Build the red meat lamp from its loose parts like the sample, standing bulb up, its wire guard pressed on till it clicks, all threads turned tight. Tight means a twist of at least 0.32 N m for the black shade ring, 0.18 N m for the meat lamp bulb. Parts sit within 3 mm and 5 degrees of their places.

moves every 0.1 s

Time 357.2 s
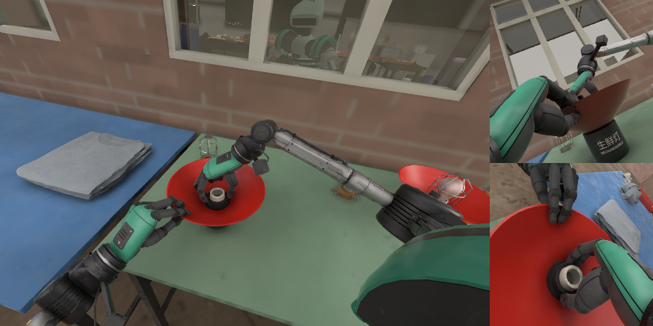C535 R490596347500600500400500498048t509515624i525578625m508579625r490543556l478542551e586565311 L474591324561538569483592465000t515458623i524449625m506446624r490457556l478458551e410592206 E468528

R500503501500512500500t515549480i496476494
R500500500500500500500 L500500500
Rt519549480
hold
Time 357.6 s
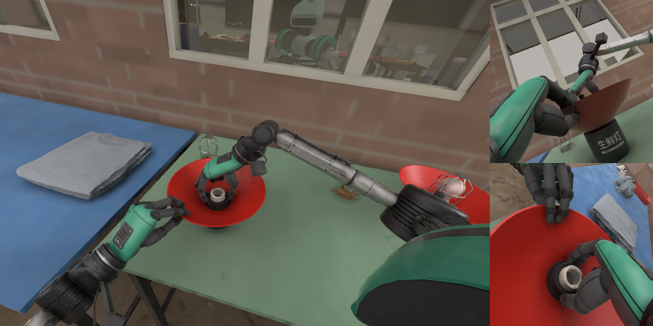C535 R490596346500600499400500501049t510514624i525578625m508579625r490543556l478542551e587564310 L474591324561538569483592465000t515457623i524449625m506446624r490457556l478458551e410592206 E468528

hold
hold
R499500501t515547484i496478495m498478493
Rt507522497i498490499m499490498
R499499501t499500500i500501500m500500501
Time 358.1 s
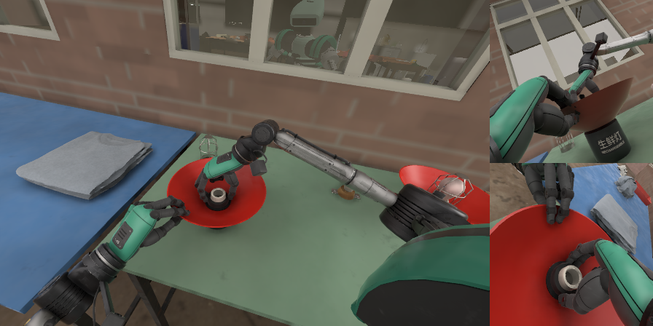C535 R491596346500600499400500501050t512514624i525578625m507578625r490543556l478542551e587564310 L474591324561538569483592465000t515457623i524449625m506446624r490457556l478458551e410592206 E468528

R499498501t500499500m500501500
R500495501t501499500i500502500m500502500
R500491500t501499500i500502500m500502500
R500485500500500500500t501498500i500504500m500503500
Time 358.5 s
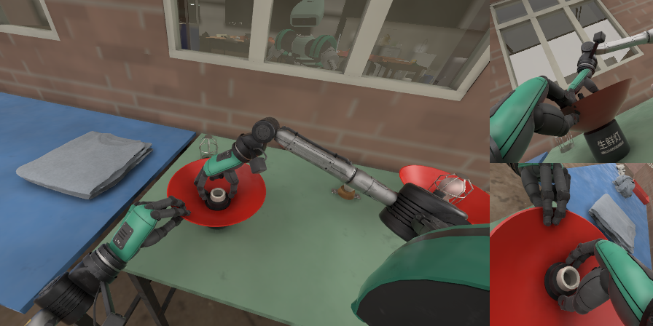C535 R490595347500600499400500502054t511511624i526580625m508581626r490543556l478542551e587564311 L474591324561538569483592465000t515457623i524449625m506446624r490457556l478458551e410592206 E468528

R500480500t502492500i499509500m500509500r500498504l500498503
R501472500500501500500t503490500i499512500m499512500r500499504l500499503
R503465501500502500500t502494500i499508500m499508500r500498507l500499504
R508460502500503500500t502498500i499502500m499502500
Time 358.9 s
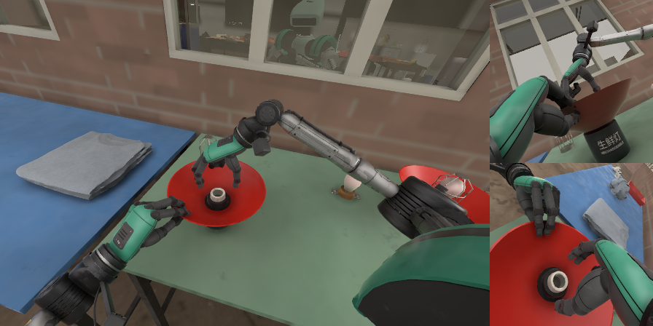C535 R491582347500600500400500504075t514502624i525592626m507592626r490541561l478541555e586561313 L474591324561538569483592465000t515457623i524449625m506446624r490457556l478458551e410592206 E468528

R514458504500505500500t501501500r500500503l501498504
R523458507500507500500m500498500r500500502
R530459508500507500500i500499500r500500502l501499503
R539464510499508499500
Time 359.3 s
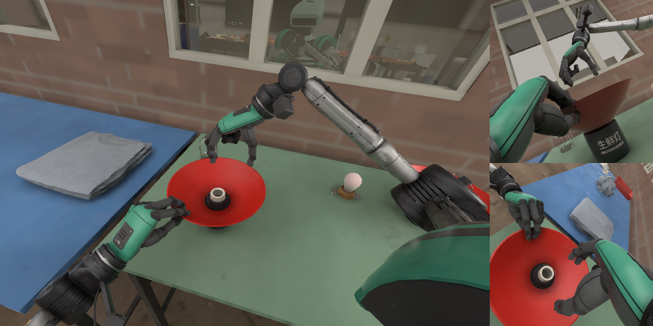C535 R500564349499600500401499513073t515503624i524591626m507590626r490540565l479539559e590554313 L474591324561538569483592465000t515457623i524449625m506446624r490457556l478458551e410592206 E468528

R547469512499508499500r500500501
R552475514500508500500
R555481514500508500500e537459470
R554486514500507500500e537441462
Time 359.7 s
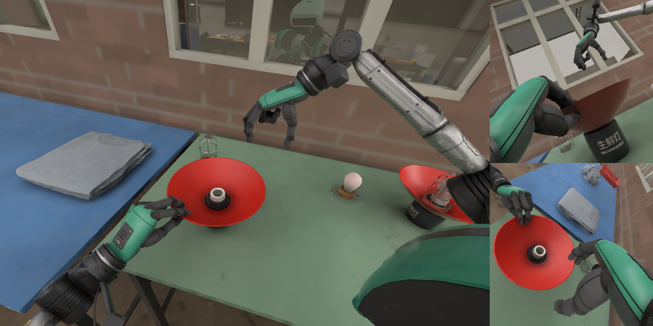C535 R519554354499600500403499523072t515503624i524591625m507590626r490540566l479539559e605540303 L474591324561538569483592465000t515457623i524449625m506446624r490457556l478458551e410592206 E468528

R552489514500506500500e527439460
R554493514500507500500e517452463
R557498515500507500500e511468469
R559503515500507499500
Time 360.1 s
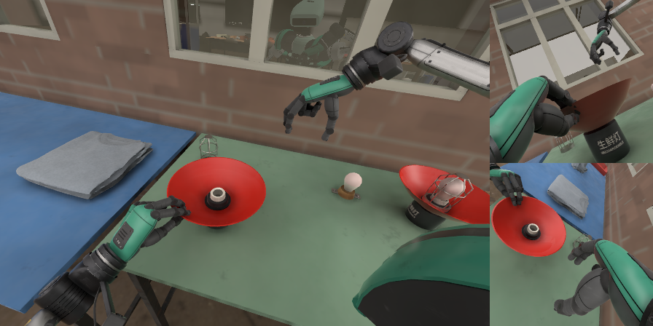C535 R543550360499600500406500533072t515503624i524590626m507590626r490540566l479539559e613518287 L474591324561538569483592465000t515457623i524449625m506446624r490457556l478458551e410592206 E468528

R559506515500506499500
R557511515500506500500
R556515515500507500500
R554520514500507499500
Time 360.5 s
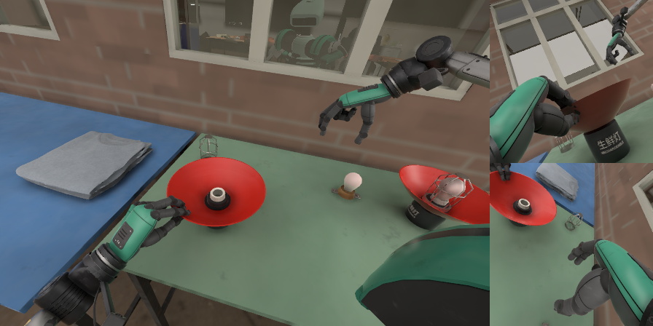C535 R572555368499600500410499544072t515503624i524590626m507590626r490540566l479539559e615516280 L474591324561538569483592465000t515457623i524449625m506446624r490457556l478458551e410592206 E468528

R552524513500507499500
R550529513500507499500
R547533512500507499500
R540538510500508499500
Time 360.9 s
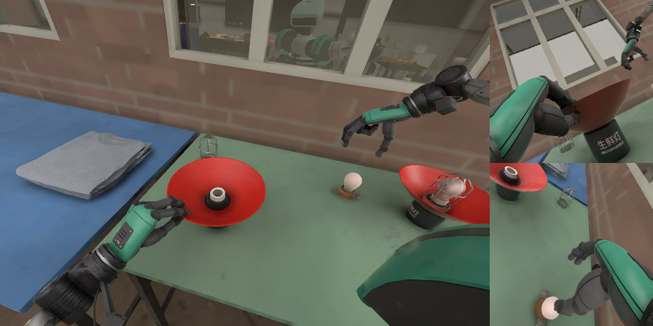C535 R594567374499600500415499553072t515503624i524590626m507590626r490540566l479539559e616519281 L474591324561538569483592465000t515457623i524449625m506446624r490457556l478458551e410592206 E468528

R534540509500508499500
R525538507500507499500
R518533505500506499500
R511525502500504499500
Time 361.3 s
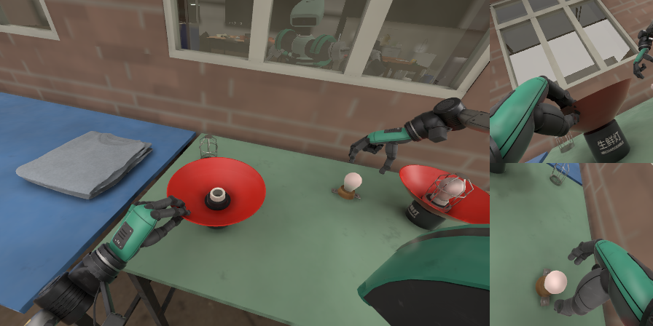C535 R605582377499600499421500561072t515503624i524590626m507590626r490540566l479539559e616523284 L474591324561538569483592465000t515457623i524449625m506446624r490457556l478458551e410592206 E468528

R506517501500503499500
R503509500
Lt508464478i492526485
R500500500
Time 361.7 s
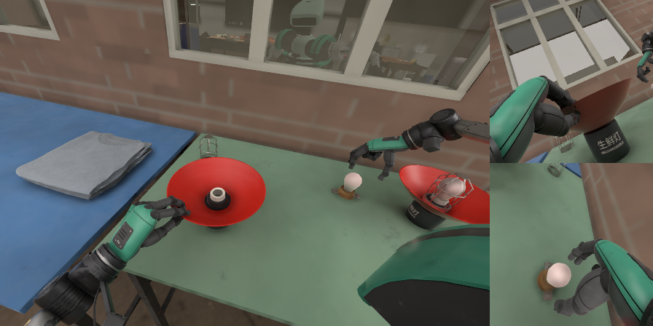C535 R608588377500600499423500564072t515503624i524590626m507590626r490540566l479539559e616524284 L474591324561538569483592465000t515457623i524449625m506446624r490457556l478458551e410592206 E468528

hold
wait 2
R497503502t500498500i500502500m500502500
R494508504501500500500
R492514505
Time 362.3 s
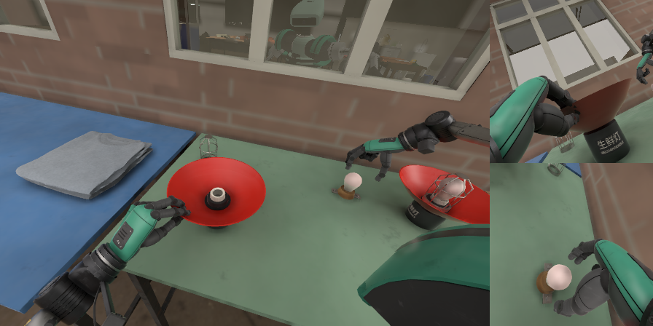C535 R606591379500600500423500564075t515502624i524592626m507592626r490540566l479539559e615524285 L474591324561538569483592465000t515457623i524448625m506446624r490457556l478458551e410592206 E468528

R492518506
R494520505500499501500
R497520502
R499515501
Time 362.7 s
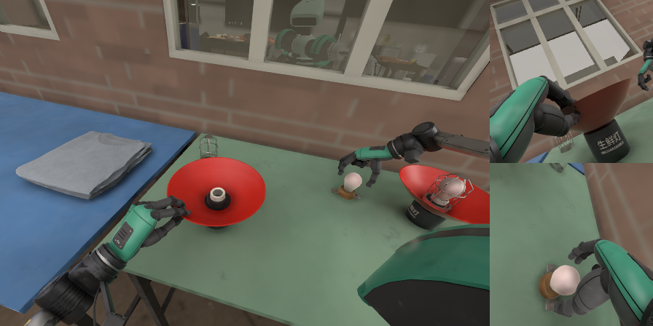C535 R604599380499600500422499563076t515501624i524592626m507592626r490540566l479539559e614528288 L474591324561538569483592465000t515457623i524448625m506446624r490457556l478458551e410592206 E468528

R500510500
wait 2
R500500500
hold
Rt500503500i500498500m500498500
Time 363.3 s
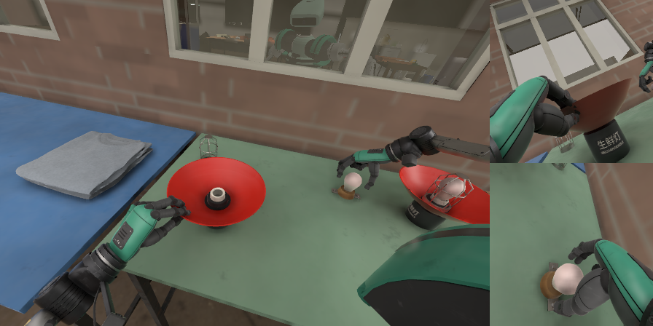C535 R604601380499600500423499563076t515501624i524592626m507592626r490540566l479539559e614529289 L474591324561538569483592465000t515457623i524448625m506446624r490457556l478458551e410592206 E468528

Rt500509500i500492500m500492500
Rt500512500i500489500m500488500
Rt500512500i500489500m500488500
Rt500511500i500488500m500488500
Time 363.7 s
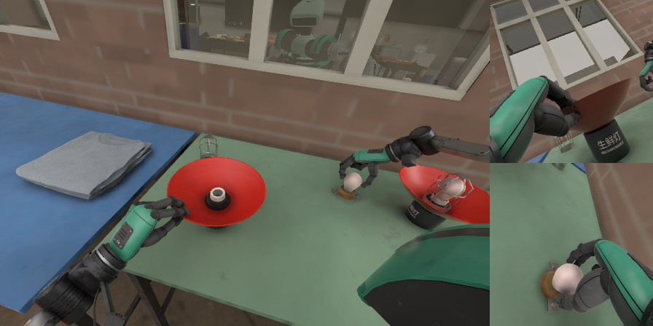C535 R604601380499600500422499563053t515513624i524581626m507581626r490540566l479539559e614529289 L474591324561538569483592465000t515457623i524448625m506446624r490457556l478458551e410592206 E468528

Rt500510500i500488500m500488500
Rt500503500i499499500m500497499
Rt501516497i499496499m499494497r500500498l500500498
R500500499t503529493i498491497m499489495r500500497
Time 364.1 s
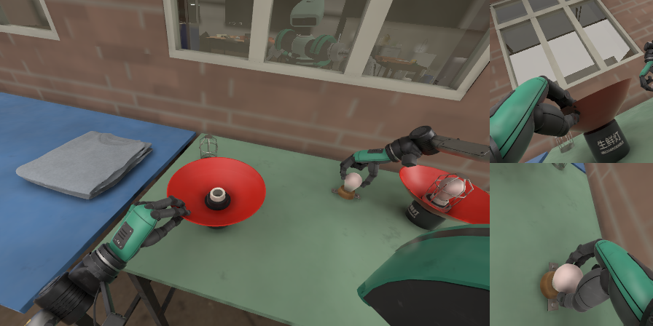C535 R604601380499600500422499563046t515516624i524577626m506577625r490540565l479539558e614529289 L474591324561538569483592465000t515457623i524448625m506446624r490457556l478458551e410592206 E468528

Rt503531492i499487497m499485495r500500497l501500497
Rt502531492i499482497m500481495r500500497
Rr500500497l501501497
R500499500i498483497m500482495r500500497
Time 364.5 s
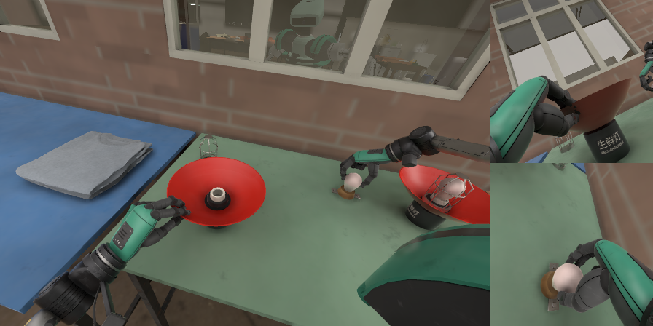C535 R604602380499600500422499563044t515517624i524576626m506576626r490540561l479540555e614528289 L474591324561538569483592465000t515457623i524448625m506446624r490457556l478458551e410592206 E468528

R500495500t502532491r500500497l500500498
R500490500r500501497l500500498
R500481499
R500474499500500499500
